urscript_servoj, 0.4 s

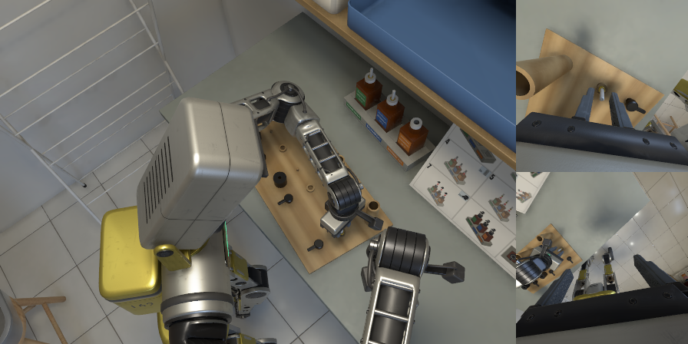R joints 128 38 -99 104 -58 97 -114, 379 -138 1209, 0 0 -100, 0 -100 0, 110. L joints 59 36 -79 113 64 -93 22, 362 107 892, 0 0 -100, -80 -60 0, 29. Torso joints 470. Base. Camera 242 -325 2049, -6 48 -88, 98 -12 -13
servoj([2.2337, 0.6657, -1.7356, 1.8194, -1.0082, 1.6889, -1.9967]) # right
rq_move(0) # right
servoj([1.0362, 0.6209, -1.3861, 1.9778, 1.1230, -1.6158, 0.3810]) # left
rq_move(188) # left
set_torso([0.470])
set_base([0.000, 0.000, 0.0000])

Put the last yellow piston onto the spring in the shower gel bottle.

servoj([1.0257, 0.6195, -1.3937, 1.9677, 1.1089, -1.6034, 0.3747]) # left
